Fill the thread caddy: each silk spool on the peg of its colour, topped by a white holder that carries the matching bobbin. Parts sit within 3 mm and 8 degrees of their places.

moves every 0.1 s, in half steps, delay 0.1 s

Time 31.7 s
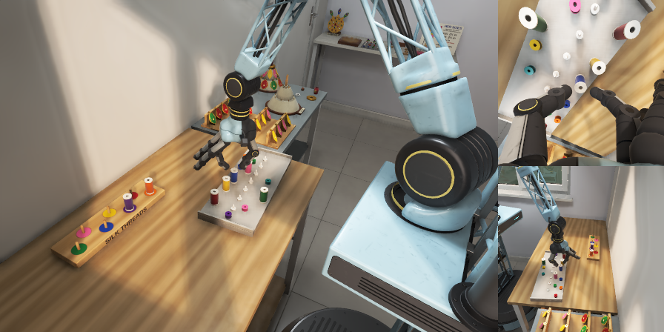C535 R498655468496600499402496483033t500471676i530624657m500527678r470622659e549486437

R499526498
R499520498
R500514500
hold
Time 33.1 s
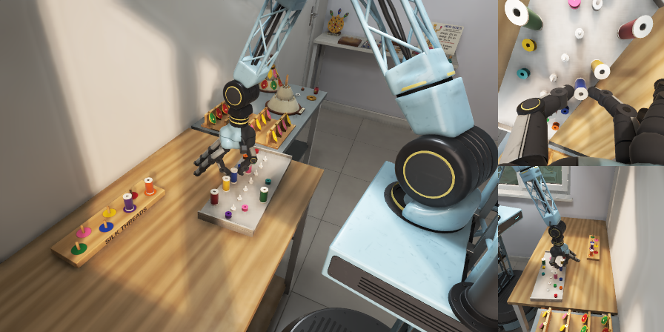C535 R498660468496600499402496483022t500476676i530624657m500522678r470622660e546489439

Rt500509497i500494505m500486495r500497503
Rt500510497i500493506m500485494r500493506
R500490500t500510497i500492506m500485495r500491507
R500478500i500492506r500492506
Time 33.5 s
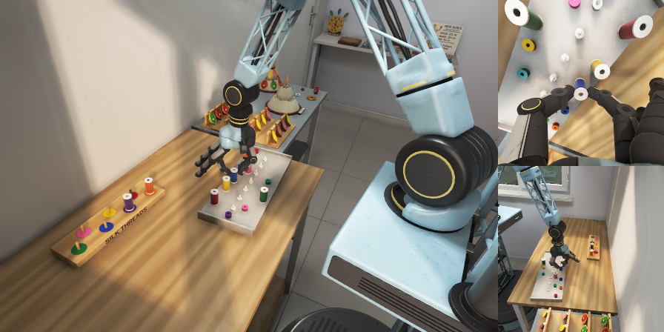C535 R498659468496600499402496483019t500477675i530617663m500520677r470615665e547488439

R495454495i500492506r500494504
R482434488i500492505r500496503
R462430475500498500500i500492505m500485494r500496503
R445444463i500492505r500496503
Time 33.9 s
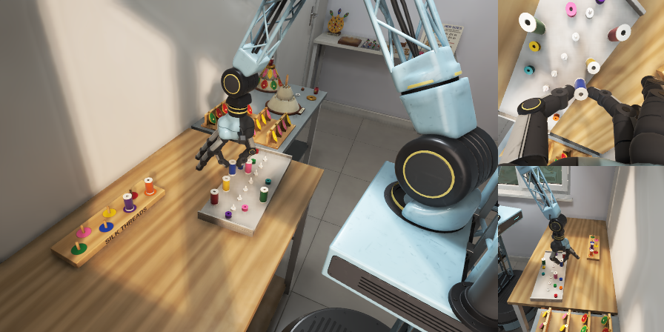C535 R494647465496600500402496482019t500477675i530607669m500520678r470609669e551481432

R427468451499498498500i500492505r500499501
R414486442500496500500i500492504
R409498437500496500500
R409500437500496500500i500495502
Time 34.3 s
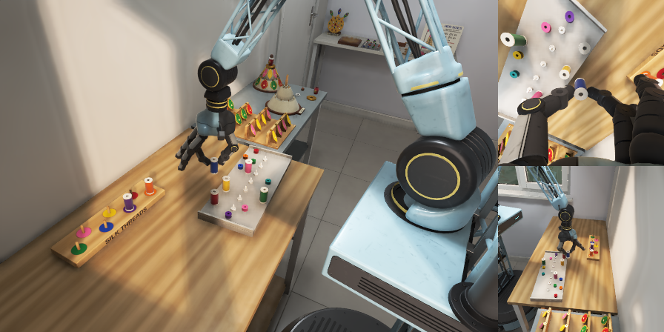C535 R477643454497600500402497480019t500477675i530598675m500520678r470607671e543482425

R408500436500496500500
R408500436499496502500
R409500437499496502500
R409500439500496500500
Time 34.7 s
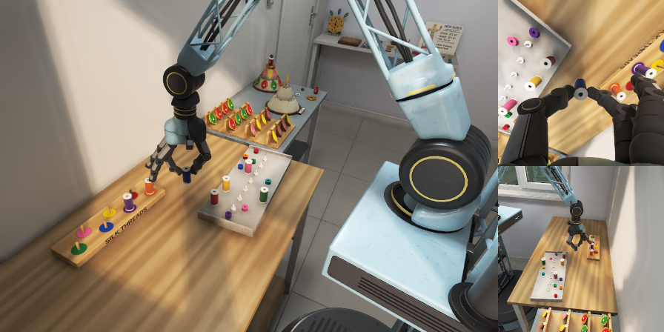C535 R458643440496600499403496477019t500477675i530596676m500520678r470607671e532486419

R409500437500496500500
R409500437501496502500
R411500439501496502500
R411500437501496502500
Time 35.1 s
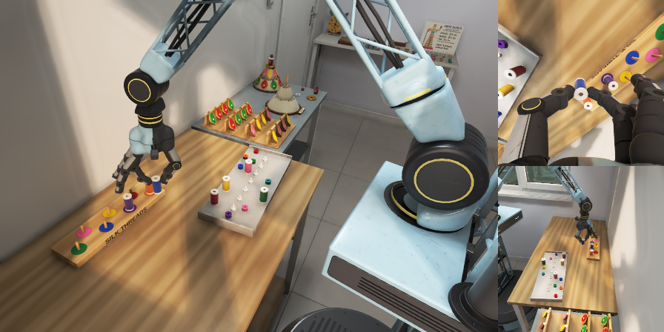C535 R438643427497600499403497474019t500477675i530596676m500520678r470607671e521492413

R409500437500494500500
R409500439
R417512444499496502500
R426530449
